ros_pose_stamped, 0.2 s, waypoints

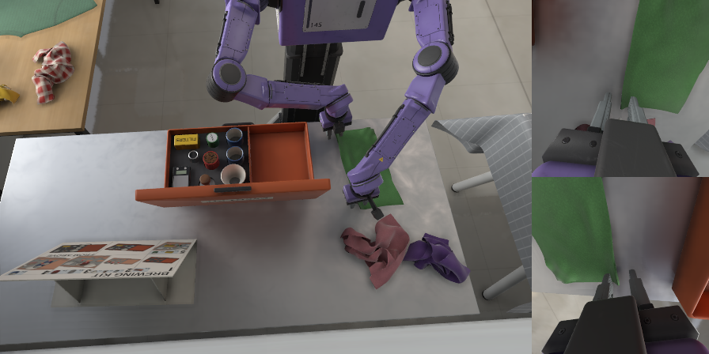R 335 13 31, -2 13 -99, 14 -98 -13, 32. L 593 51 31, -1 14 -99, -15 98 14, 31. Base. Camera 958 -258 1111, -40 2 -92, 7 100 -1
right_pose: {position: {x: 0.3351, y: 0.0132, z: 0.0306}, orientation: {x: -0.995, y: -0.072, z: 0.006, w: 0.067}}
right_gripper: {position: 0.0315}
left_pose: {position: {x: 0.5926, y: 0.0508, z: 0.0311}, orientation: {x: 0.075, y: -0.995, z: -0.068, w: 0.002}}
left_gripper: {position: 0.0314}
base: {forward: 0.0000, left: 0.0000, turn_left: 0.000}

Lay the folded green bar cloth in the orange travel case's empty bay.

right_pose: {position: {x: 0.3383, y: 0.0082, z: 0.0485}, orientation: {x: -0.996, y: -0.089, z: 0.004, w: 0.027}}
right_gripper: {position: 0.0355}
left_pose: {position: {x: 0.5908, y: 0.0488, z: 0.0500}, orientation: {x: 0.075, y: -0.996, z: -0.048, w: 0.002}}
left_gripper: {position: 0.0354}
base: {forward: 0.0002, left: 0.0000, turn_left: 0.001}
